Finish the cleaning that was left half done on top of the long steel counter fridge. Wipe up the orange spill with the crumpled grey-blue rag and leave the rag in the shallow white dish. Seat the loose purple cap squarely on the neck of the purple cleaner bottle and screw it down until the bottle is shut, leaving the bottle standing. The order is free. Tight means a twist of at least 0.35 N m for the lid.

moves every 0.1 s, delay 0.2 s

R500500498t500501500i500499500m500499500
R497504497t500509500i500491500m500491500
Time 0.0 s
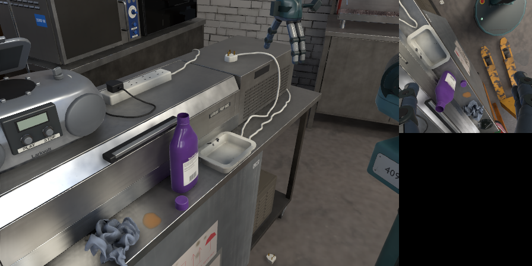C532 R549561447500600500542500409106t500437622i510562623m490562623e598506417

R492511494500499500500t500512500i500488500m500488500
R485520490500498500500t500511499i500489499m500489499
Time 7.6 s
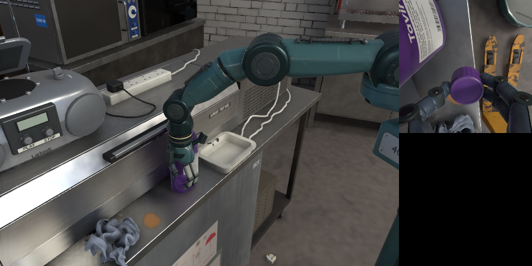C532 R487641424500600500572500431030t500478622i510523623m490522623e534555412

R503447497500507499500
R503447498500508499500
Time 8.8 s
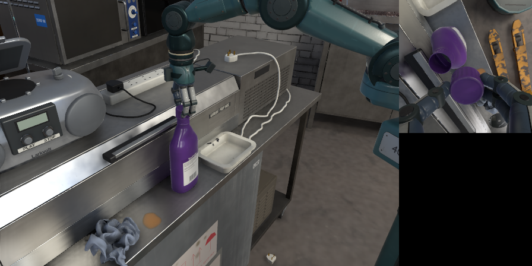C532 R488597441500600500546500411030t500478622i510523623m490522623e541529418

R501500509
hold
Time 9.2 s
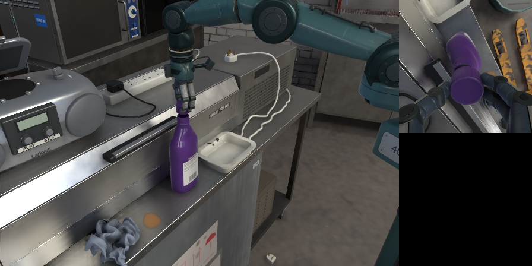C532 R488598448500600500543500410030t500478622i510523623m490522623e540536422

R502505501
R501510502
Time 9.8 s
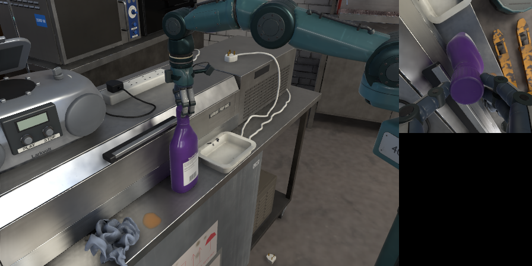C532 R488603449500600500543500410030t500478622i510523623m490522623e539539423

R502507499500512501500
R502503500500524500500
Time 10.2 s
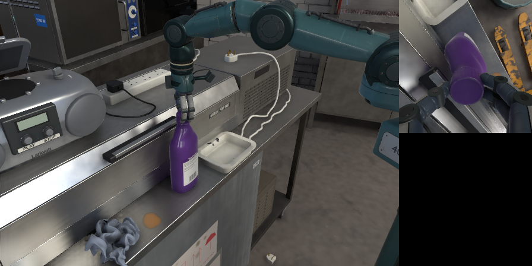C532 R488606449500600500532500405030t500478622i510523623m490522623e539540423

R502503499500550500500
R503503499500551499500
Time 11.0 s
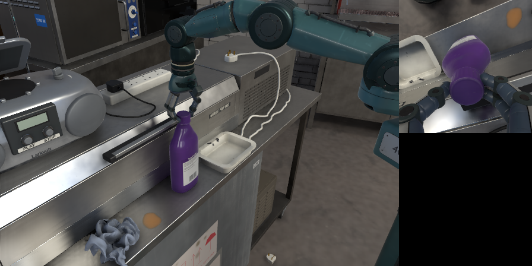C532 R488607449499600500412499453030t500478622i510523623m490523623e538539421

R502506498500552499500
R502507498499551500500
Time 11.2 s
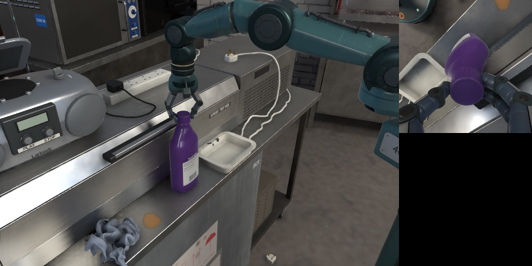C532 R488607448500600500401500489030t500478622i510523623m490523623e537539420

R502509498499551500500
R502509498500551499500
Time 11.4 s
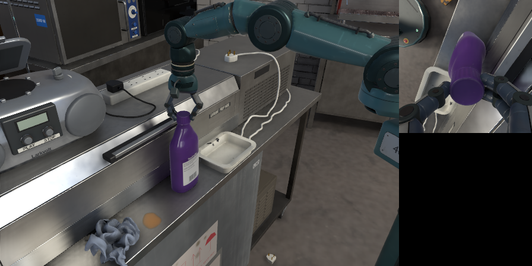C532 R488607448500600500404499526030t500478622i510523623m490523623e537540419

R501510498499552499500
R501511499499552499500
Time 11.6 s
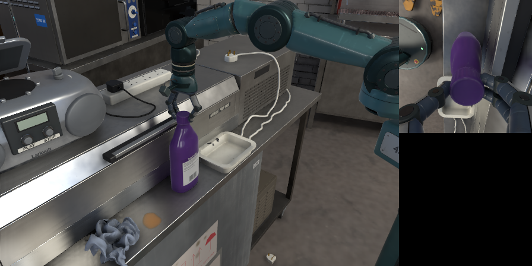C532 R488607448499600500420499560030t500478621i510523623m490523623e537540419

R501512498499551499500
R501513498499551499500
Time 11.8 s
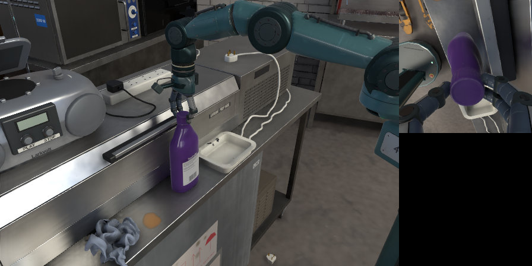C532 R488607448499600500447499585030t500478621i510523623m490523622e537541418

R501513499499552499500
R500514499498552499500
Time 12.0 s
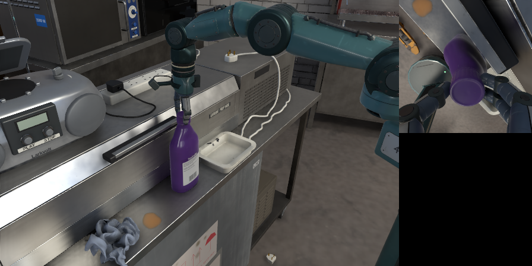C532 R488608448499600501481499598030t500478621i510523622m490523622e537541418

R500514499498551499500
R500513499498550499500
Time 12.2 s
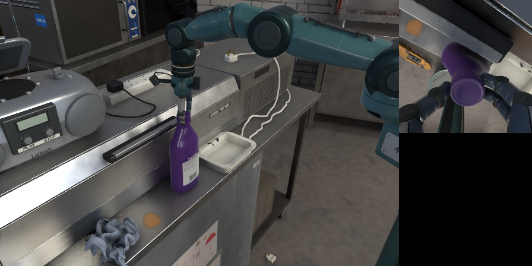C532 R488608448498600501519499598030t500478621i510523622m490523622e536542417

R500513499499545499500
R501513499499539499500
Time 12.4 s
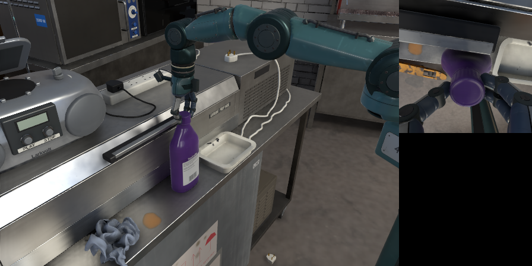C532 R488608448498600501553500585030t500478621i510523622m490523622e536544417

R501513499498531499500
R500513499498524499500
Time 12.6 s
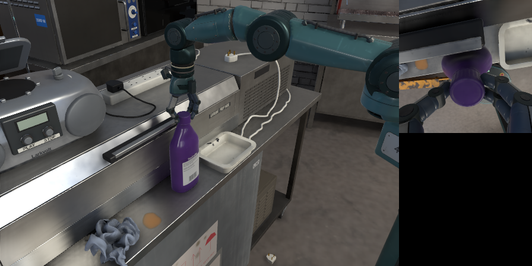C532 R488608448499600501577500564030t500478621i510523622m490523622e536544417

R499513499499514499500
R499513499499506499500
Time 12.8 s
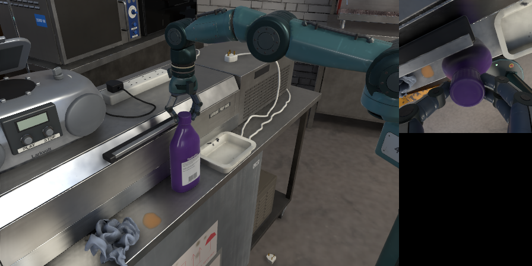C532 R488608448499600501588501547030t500478621i510523622m490523622e536545417

hold
hold
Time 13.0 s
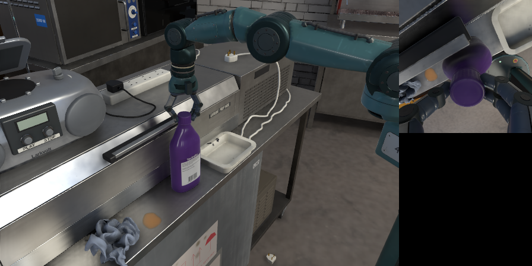C532 R488608448499600501591500541030t500478621i510523622m490523622e536545417

R500509499499499499500
R499506499499497499500
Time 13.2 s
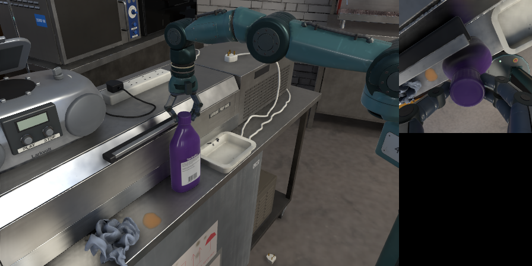C532 R488608448499600501591500541030t500478621i510523622m490523622e536545417

R499503499
R500500499
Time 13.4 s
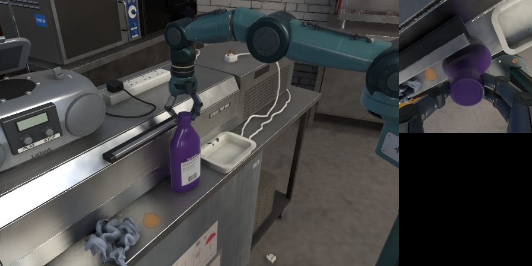C532 R488608448500600501591500543030t500478621i510523622m490523622e536545417

R500500499
R500500499
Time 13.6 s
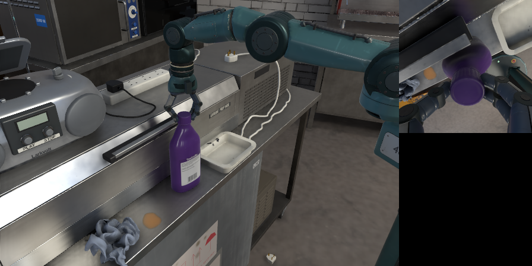C532 R488607448500600500590500544030t500478621i510523622m490523622e536545417

hold
hold
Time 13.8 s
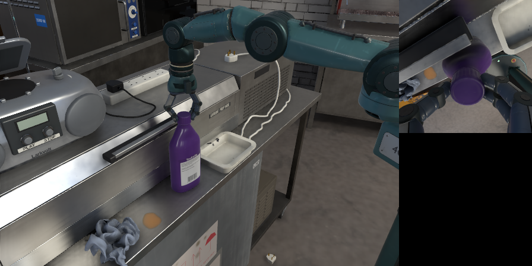C532 R488607448500600500590500543030t500478621i510523623m490523623e536544417

Rt500516495i500488497m500488497
Rt500496503i500506503m500506503
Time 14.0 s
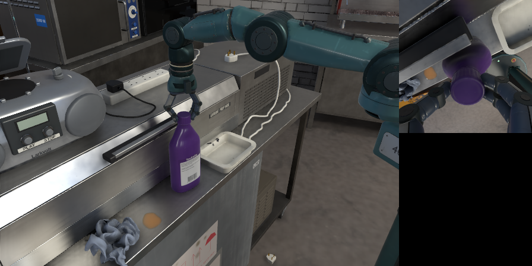C532 R488607448500600500590500543030t500478621i510523623m490523623e536544417

Rt500463502i500537501m500537501
Rt500437486i500558488m500558488
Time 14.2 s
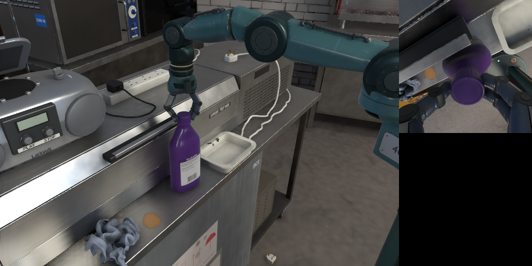C532 R488607448500600500590500543031t500478622i510524623m490524623e536544417

Rt500440478i500559476m500559476
hold
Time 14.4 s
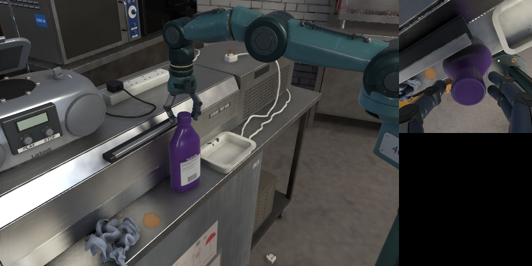C532 R487607448500600500590500543071t500458626i510544627m490544627e536545417

Rt500483484i500518484m500518484
hold
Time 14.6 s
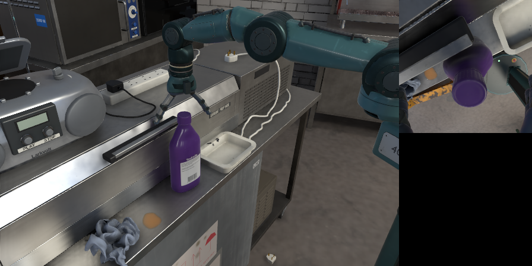C532 R487608448500600500590500543106t500418611i510582612m490582612e536545417

hold
R500490497500499500500
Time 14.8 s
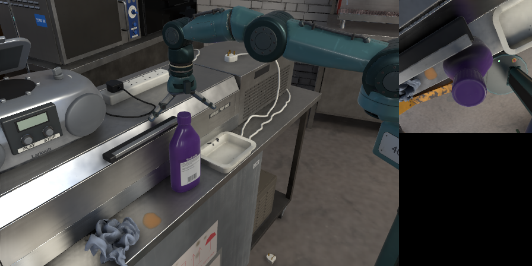C532 R487607448500600500590500543106t500409602i510591603m490591603e536544417

R499481495500497500500
R497480490501487501500
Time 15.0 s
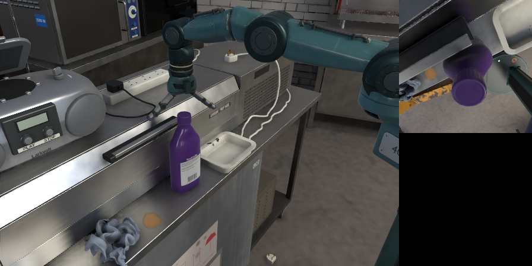C532 R487607448500600500590500543106t500407600i510591604m490591604e536544417

R495485485502475502500
R494492480503463503500
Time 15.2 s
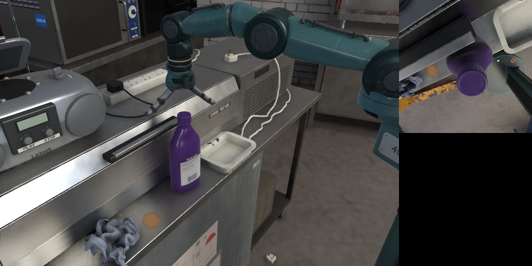C532 R487603447500600500588500547106t500408600i510591604m490591604e536543417

R493498478504454503500
R493500477505450503500
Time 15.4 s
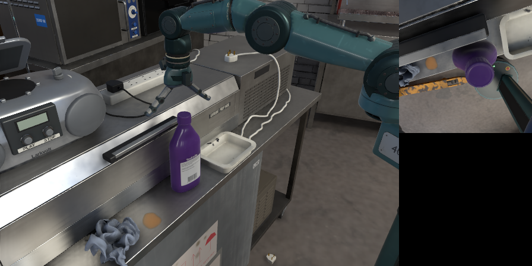C532 R485600443498600502576500565106t500408600i510591604m490591604e536539414

R493501477504449503500
R494501477504449503500
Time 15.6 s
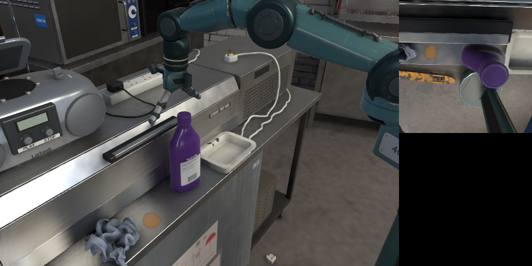C532 R483600438495600503548499588106t500408600i510591604m490591604e536535410

R493501478504450504500
R493500478505450504500
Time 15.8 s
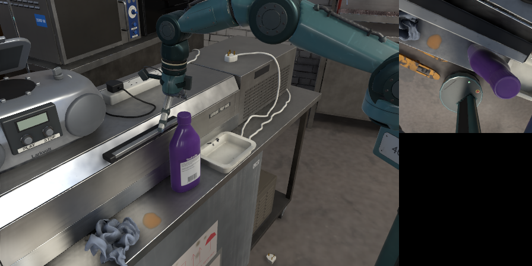C532 R481601434491600504513497599106t500408600i510591604m490591604e536532406

R492500476506450503500t500502502i500499501m500499501e498495486
R492499475507450503500t500507507i500496503m500497503
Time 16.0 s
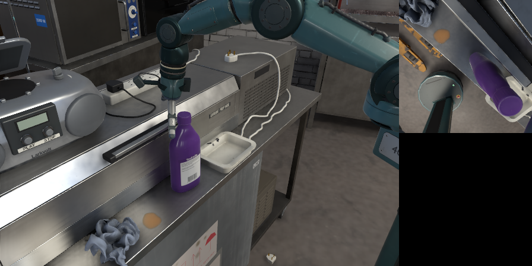C532 R479601429487599503476494597106t500408600i510591604m490591604e536529403

R491499475507450503500t500502503i500501500m500501500
R491498475508451503500t500498498i500502498m500502498
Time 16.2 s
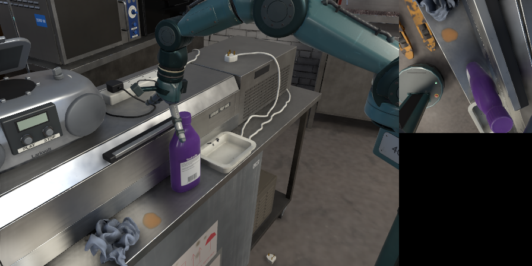C532 R477601424484599502443489581106t500409602i510589605m490589605e536527400

R490498474510452503500t500503502i500498501m500497502
R490497473511453503500t500501501i500499500m500499501
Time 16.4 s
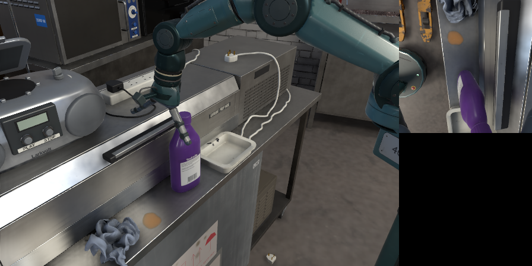C532 R475601419481598501418483554106t500413606i510587608m490588607e536526397

R490496473512453504500t500498498i500503497
R490497473512453504500t500501500i500498501m500497502
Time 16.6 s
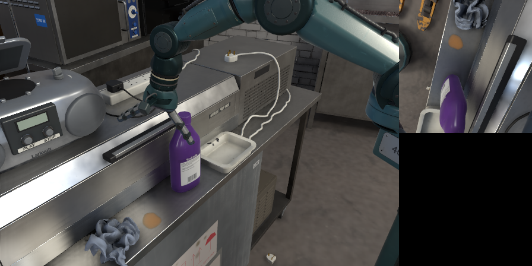C532 R472601413478598502405479521106t500413606i510586609m490587607e536525394

R489496473511453504500t500501500m500497502
R489497473511453503500i500501499
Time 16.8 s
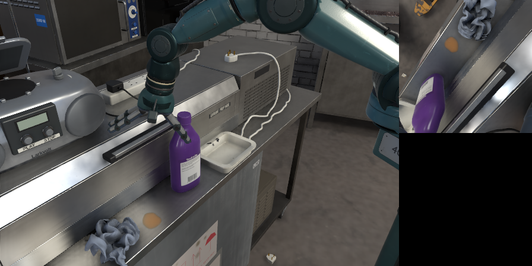C532 R470600407475597502404475485106t500412605i510586609m490588607e535523391

R489497474512453504500t500502501i500499500m500498501
R489497473513453504500t500500499i500502498m500499500
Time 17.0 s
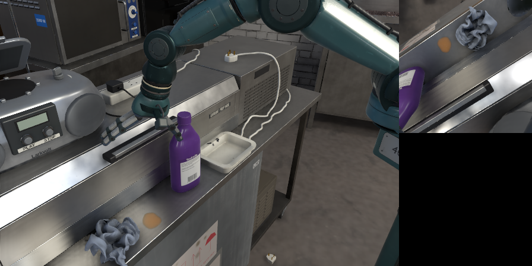C532 R467599401472596501416476452106t500414606i510583610m490584609e535522388

R490496473515454504500t500508506i500494504m500493505
R490496476515458505500t500502502i500499500m500499500
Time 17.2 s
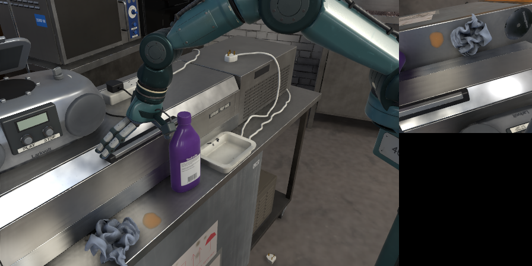C532 R464599395469595499438479424106t500415607i510584610m490583610e535522386

R492497479513464504500t500505504i500498502m500497503
R494498484510473503500t500498499i500501499m500503498
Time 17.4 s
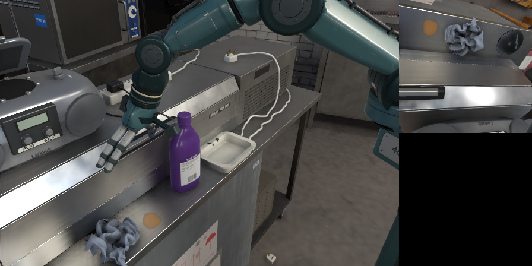C532 R462598390466594499468488406106t500418609i510582611m490581612e534522384

R496498489506481502500
R499499494503490501500m500502498
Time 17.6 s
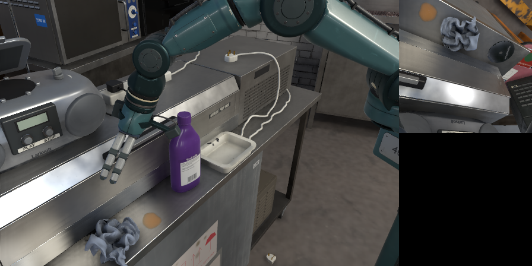C532 R460598385464593499492496400106t500419610i510582611m490581612e534522382

hold
hold
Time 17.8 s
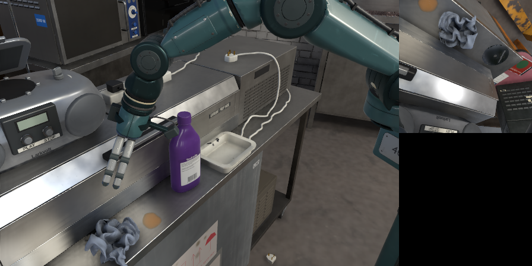C532 R459597384463593498504500400106t500417609i510582611m490582611e533522381

hold
R501501500
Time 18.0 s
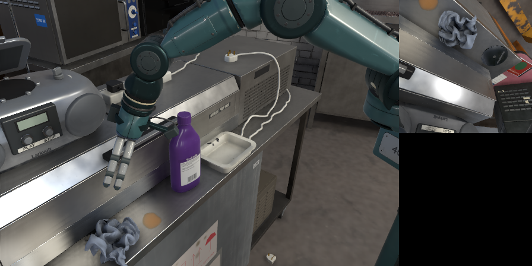C532 R459598383463593498505500400106t500416609i510583610m490583610e533522381

R501505501e500507498
R501510501e500513498
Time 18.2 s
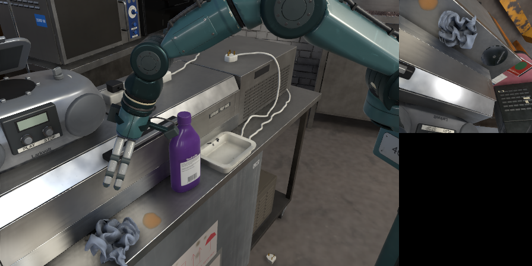C532 R459598383463593498505500400106t500416609i510583610m490582610e533522381

R502516500e500518499
R502521500e499521500
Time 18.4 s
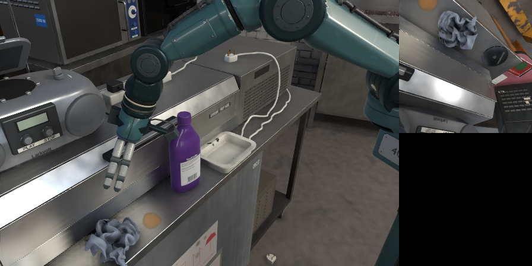C532 R459599384463593498505500400106t500416609i510583610m490582610e533523381

R501525500e498523500
R501522500e499521500
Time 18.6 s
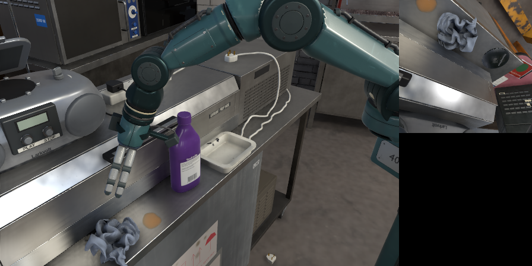C532 R459604383463593498505500400106t500416609i510583610m490582610e533527380

R501518500e500520500
R502518500e500521500
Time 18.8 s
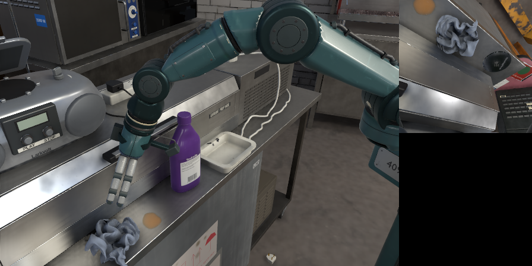C532 R459609383463593498505500400106t500416609i510583610m490582610e533532381

R502520500e500522499
R501520500e500522499
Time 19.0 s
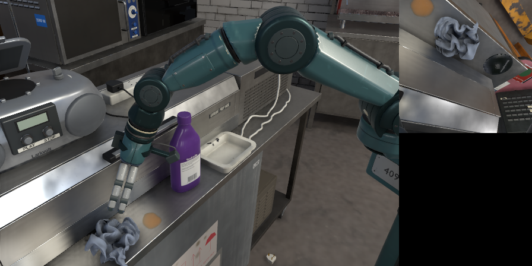C532 R459613383463593498505500400106t500416609i510583610m490582610e533536381

R501519500e500521500
R501519500e500521500
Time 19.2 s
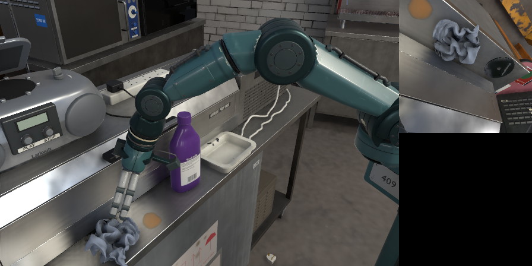C532 R459618383463593498505500400106t500416609i510583610m490582610e533540381

R502519500e500521500
R502521500e500522500
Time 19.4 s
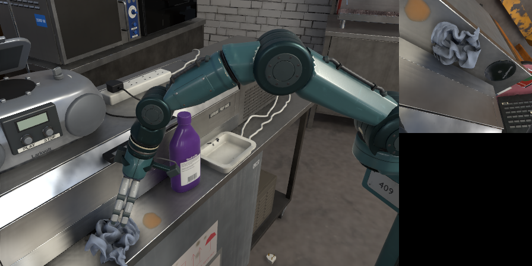C532 R459622383463593498505500400106t500416609i510583610m490582610e533545381

R501520500e500522500
R501519500e500522499
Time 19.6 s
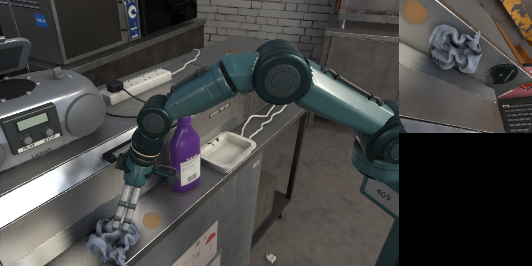C532 R459626383463593498505500400106t500416609i510583610m490582610e533549381

R501520501e500522499
R501520500e500522500
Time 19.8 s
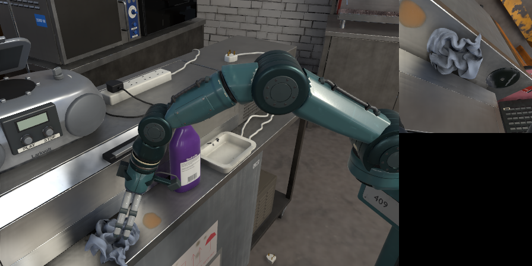C532 R459631383463593498505500400106t500416609i510583610m490582610e533554381

R501517500e500520500
R502512500e501517499
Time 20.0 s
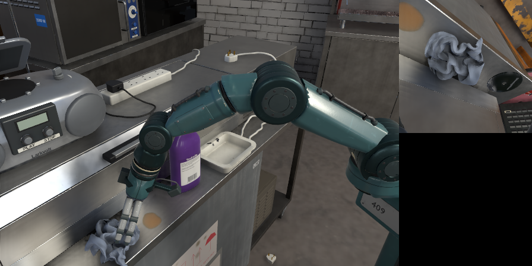C532 R459636383463593498505500400106t500416609i510583610m490582610e533558380

R501505500
hold
